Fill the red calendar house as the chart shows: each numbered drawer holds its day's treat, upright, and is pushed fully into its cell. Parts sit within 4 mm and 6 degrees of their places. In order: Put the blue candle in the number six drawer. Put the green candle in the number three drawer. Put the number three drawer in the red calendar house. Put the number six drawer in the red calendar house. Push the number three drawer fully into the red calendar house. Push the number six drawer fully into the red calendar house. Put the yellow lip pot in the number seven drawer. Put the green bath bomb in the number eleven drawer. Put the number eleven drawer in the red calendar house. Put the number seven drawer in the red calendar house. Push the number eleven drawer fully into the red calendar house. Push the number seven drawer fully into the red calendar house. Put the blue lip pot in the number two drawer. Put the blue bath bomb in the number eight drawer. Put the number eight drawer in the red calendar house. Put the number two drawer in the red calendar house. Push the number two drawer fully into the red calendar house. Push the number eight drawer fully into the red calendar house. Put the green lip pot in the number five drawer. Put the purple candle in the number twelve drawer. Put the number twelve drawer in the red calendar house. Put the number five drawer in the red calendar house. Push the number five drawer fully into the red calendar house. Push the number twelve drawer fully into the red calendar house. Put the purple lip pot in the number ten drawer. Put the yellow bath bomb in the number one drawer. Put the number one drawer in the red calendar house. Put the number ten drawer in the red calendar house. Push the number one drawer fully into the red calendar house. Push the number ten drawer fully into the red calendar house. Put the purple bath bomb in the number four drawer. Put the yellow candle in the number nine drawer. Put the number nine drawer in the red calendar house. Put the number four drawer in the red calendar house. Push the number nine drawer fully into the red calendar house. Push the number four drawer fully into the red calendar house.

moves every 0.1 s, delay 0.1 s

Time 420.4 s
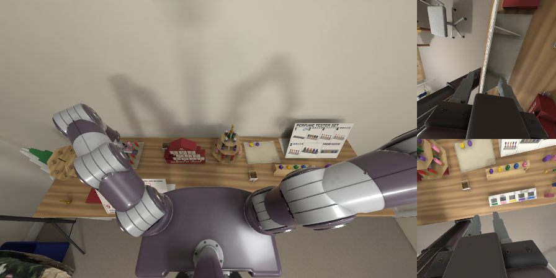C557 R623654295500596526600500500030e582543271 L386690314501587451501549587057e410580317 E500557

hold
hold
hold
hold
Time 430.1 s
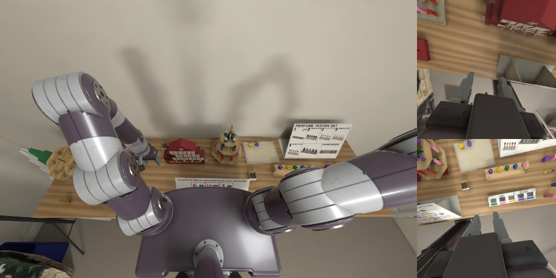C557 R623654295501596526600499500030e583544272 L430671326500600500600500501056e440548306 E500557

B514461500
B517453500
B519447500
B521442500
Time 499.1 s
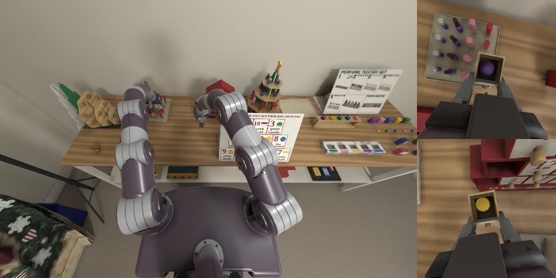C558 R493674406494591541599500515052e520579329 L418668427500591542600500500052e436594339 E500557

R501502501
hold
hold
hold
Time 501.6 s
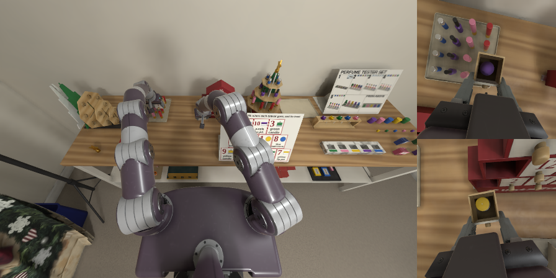C558 R493676407493590543599501515052e520581331 L418668427500591542600500500052e436594339 E500557

hold
hold
R501499499
hold
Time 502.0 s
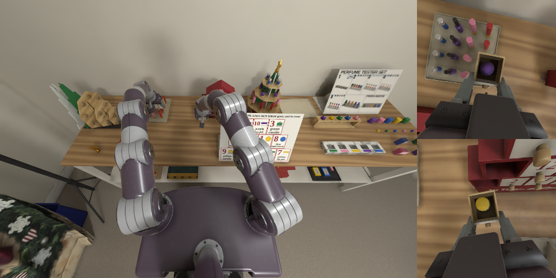C558 R493676407493591542599501515052e520581331 L418668427500591542600500500052e436594339 E500557

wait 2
R501500499503500501500
R502500498506500503500
R502500498507500503500
R502500498507499503500
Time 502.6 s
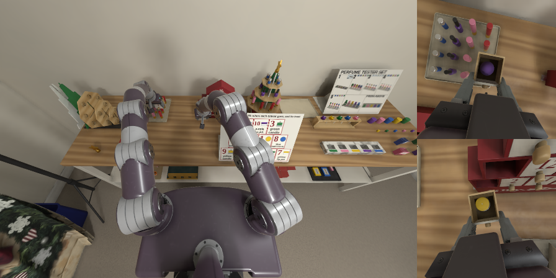C558 R493676407492589546599502515052e520580331 L418668427501591542600500500052e436594339 E500557

R502500499507500503500
R501501497506500504500
R500501497506499504500
R501501496506499504500
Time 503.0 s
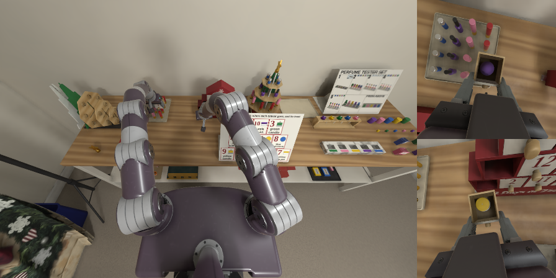C558 R494677407487583554599505515052e521579330 L418668427501591542600500500052e436594339 E500557

R502500495
R502500496
R500500500498500498500
R501499501495500497500
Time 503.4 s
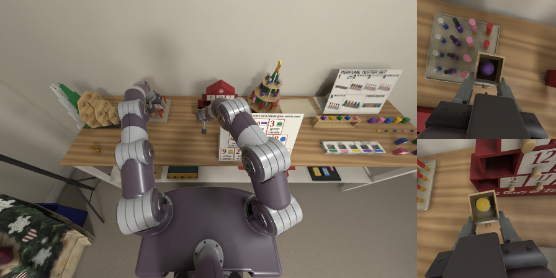C557 R493677407484580558598508517052e522582327 L418668427500591542600500500052e436594339 E500557

R502498500494501496500
R502498498494501496500
R501496498494500497500
R500497498494499497500
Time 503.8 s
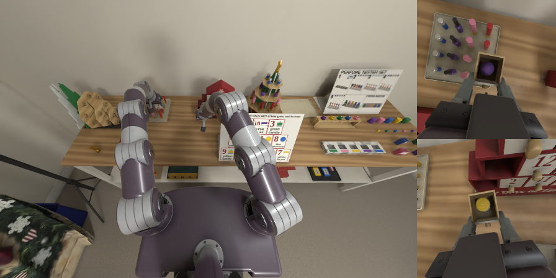C558 R494677407489585551599504515052e520579330 L418668427500591542600500500052e436594339 E500557

R499497500493499497500
R499498500494500497500
R500498499496500498500
hold
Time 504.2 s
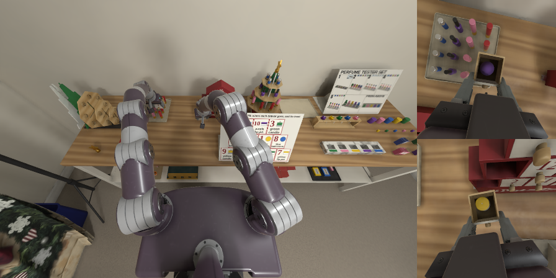C558 R493676407493590543599501516052e520581331 L418668427500591542600500500052e436594339 E500557

hold
hold
hold
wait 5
R501500498503500501500e502505496 Le500502501
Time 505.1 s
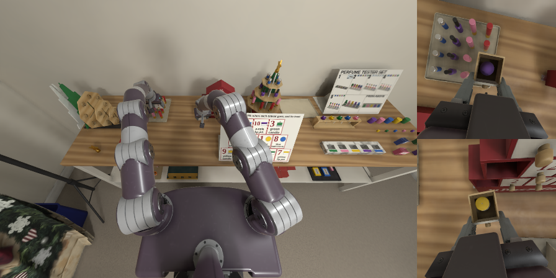C558 R493676407493591542599500516052e520581331 L418668427500591542600500500052e436594339 E500557

R502500498505500503500
R502500497506500504500
R502500498506501503500
R502501498506501503500
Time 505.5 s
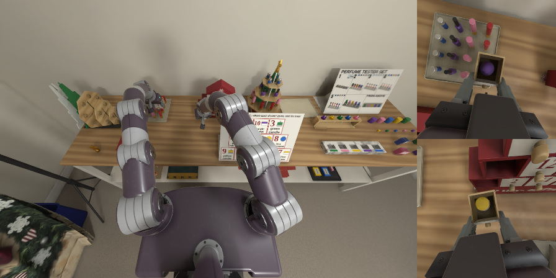C558 R493676407490588547599502516052e521580329 L418667427501591542600500500052e436593339 E500557

R501501498506500503500
R501500498506500504500
R501500497506500504500
R501501497506500503500
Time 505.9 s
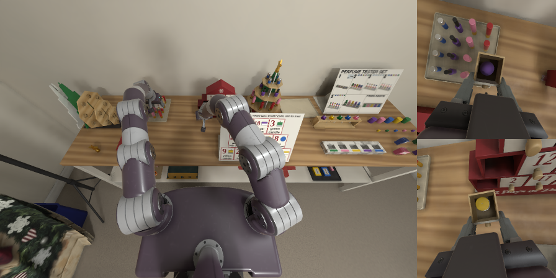C558 R493676407487583554599506515052e522581327 L418668427501591542600500500052e436593339 E500557

R501501497506500503500
R502501497
hold
R501499499498500499500
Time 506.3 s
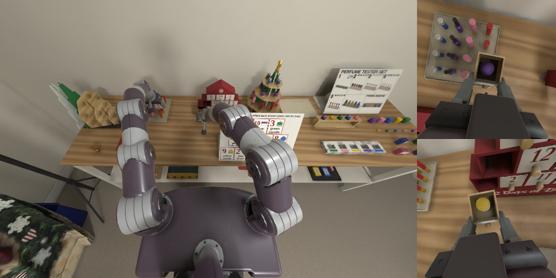C557 R493677406484578560598508516052e524586323 L418667427501591542600500500052e436593339 E500557

R500498500495500498500
R500498500494500497500
R501498499494500496500
R502497499494500496500
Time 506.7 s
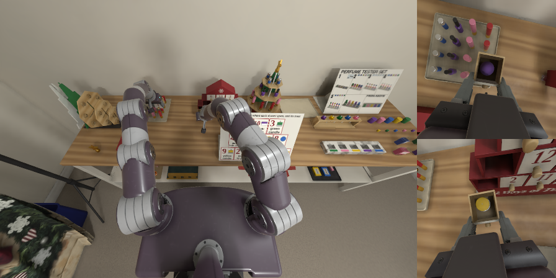C558 R493677407486582556599507515052e522581327 L418667427500591542600500500052e436593339 E500557

R501497499495500497500
R501497499495500497500
R500497500494500497500
R500497500494500497500
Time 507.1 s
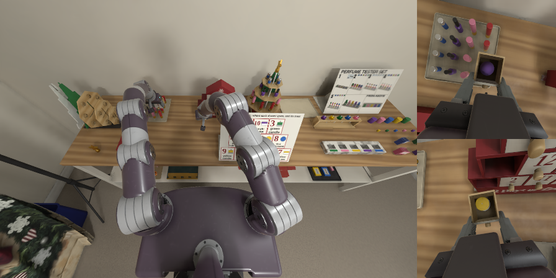C558 R494676407490587549599503515052e520579330 L418667427500591542600500500052e436593339 E500557

R500497499495500497500
R500497499497500499500
hold
R501498499500500500500
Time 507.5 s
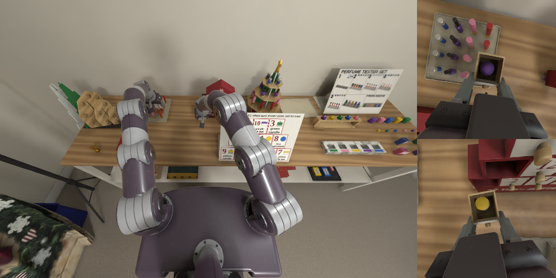C558 R493676407493591542599500515052e520581331 L418668427500591542600500500052e436593339 E500557

hold
hold
R501500499503500501500
R501500499505500503500
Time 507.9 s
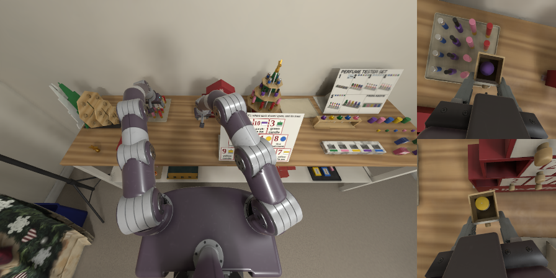C558 R493675407493591542599500515052e520581331 L418667427500591542600500500052e436593339 E500557

R501500499506500504500
R502501498506500503500
R502500498507500503500
R501500498507500504500
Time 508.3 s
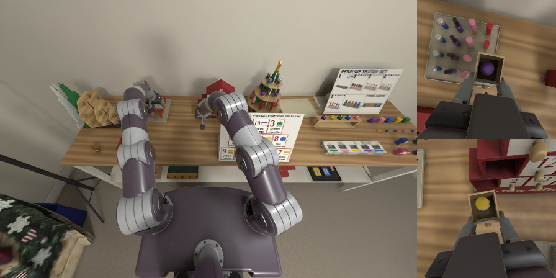C558 R493676407490587549599503515052e520580330 L418667427500591542600500500052e436593339 E500557

R501500498506500504500
R501501497506500504500
R501501497506500504500
R502501496506500503500
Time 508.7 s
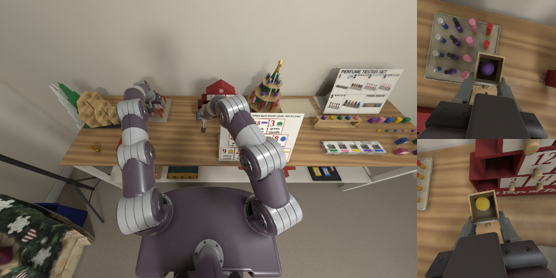C558 R493677407485581556599507516052e522581327 L418668427501591542600500500052e436593339 E500557

hold
hold
R500499500498500499500
R500498500495500498500
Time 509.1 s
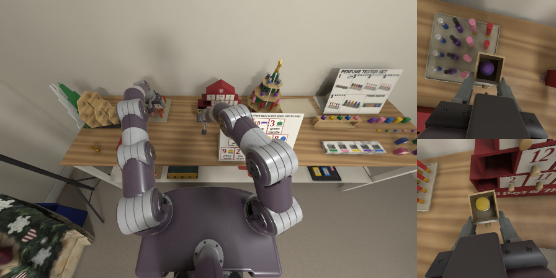C557 R493677406483578561598508516052e524585323 L418667427500591542600500500052e436593339 E500557

R500498500494500497500
R501498499494500496500
R502498499494500496500
R502496499494500497500
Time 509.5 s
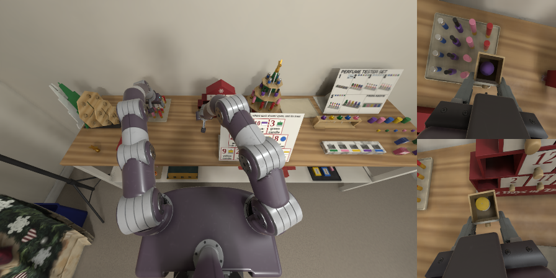C558 R493677407487583554599506516052e521580329 L418668427500591542600500500052e436593339 E500557

R501496499495500497500
R500496500495500497500
R499497500494500497500
R499497499494500497500
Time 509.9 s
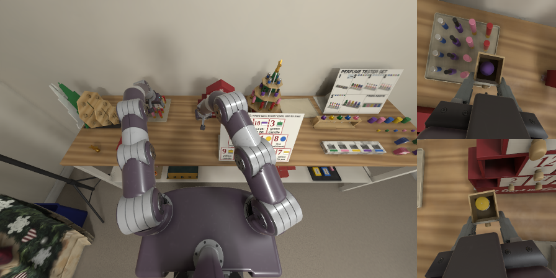C558 R493676407491588547599502515052e520579330 L418667427500591542600500500052e436593339 E500557

hold
hold
R501499499500500500500
hold
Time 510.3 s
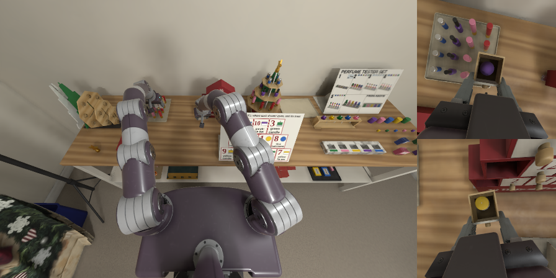C558 R493675407493590542599500515052e520581331 L418668427500591542600500500052e436593339 E500557

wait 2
R501498499
hold
R502497499
hold
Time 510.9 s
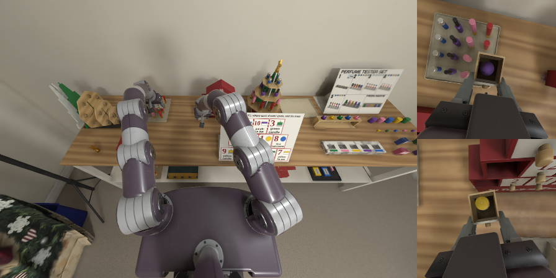C558 R493675407493591542599500515052e520581331 L418667427500591542600500500052e436593339 E500557

hold
hold
R501500499503500501500
R501501498505500503500
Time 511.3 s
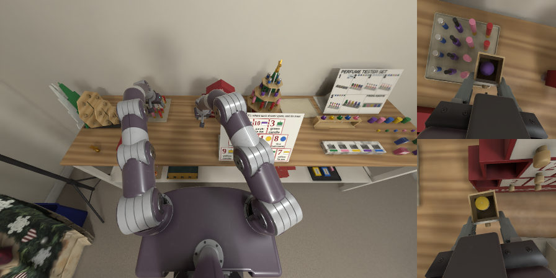C558 R493675407493591542599500515052e520580331 L418667427500591542600500500052e436593339 E500557

R501501498506500504500
R502500498506500504500
R503500499506500503500
R502501498506500504500
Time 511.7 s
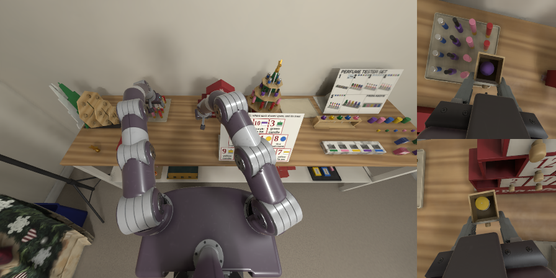C558 R493676407489587549599503515052e520579330 L418667427500591542600500500052e436593339 E500557

R500501498506500504500
R500501497506500504500
R501501496506500504500
R502501495506500504500
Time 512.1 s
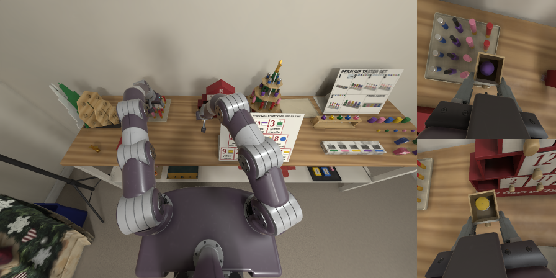C558 R493676407485581556598507516052e522580328 L418668427501591542600500500052e436593339 E500557

R503502495
R502502497
R501500499497500498500
R500499500495500497500
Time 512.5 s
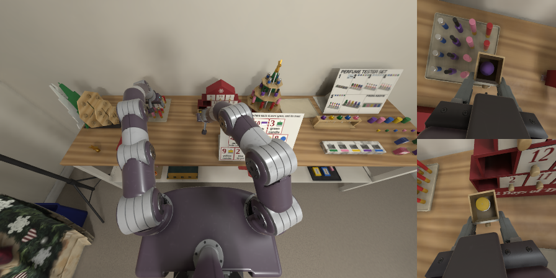C557 R493677407482578560598510516052e524584324 L418667427500591542600500500052e436593339 E500557

R500497501495500496500
R501498499495500496500
R502497499495500496500
R502497499494500497500
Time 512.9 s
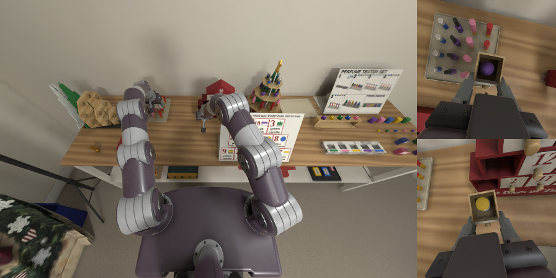C558 R493677407486583554599506516052e521579329 L418668427500591542600500500052e436593339 E500557

R500497499494500497500
R499497499494500497500
R500496500495500497500
R500497499495500497500
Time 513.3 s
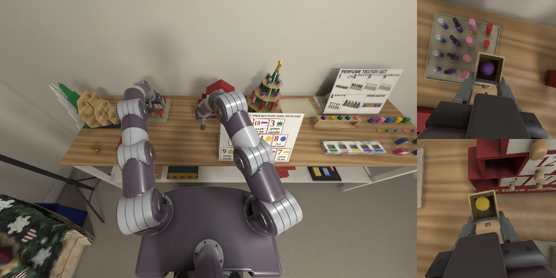C558 R493676407491588547599502515052e520579331 L418667427500591542600500500052e436593339 E500557

R500498499497500498500
hold
R501498499
hold
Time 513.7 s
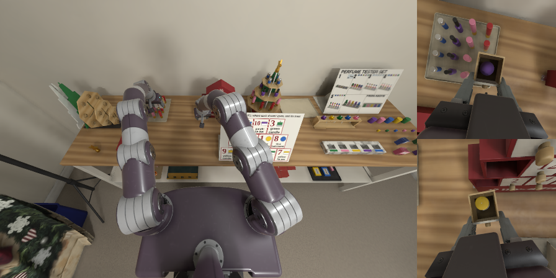C558 R493676407493590542599500515052e520581331 L418667427500591542600500500052e436593339 E500557

hold
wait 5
Re501506499 Le501503501
hold
R502499498502500501500
